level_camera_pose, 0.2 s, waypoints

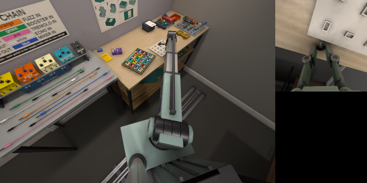R 307 773 872, 3 100 -2, 39 0 92, 20. Base. Camera 790, 0 87 49, 100 0 0
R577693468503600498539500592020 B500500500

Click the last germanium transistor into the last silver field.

R577691468503600498539500592000
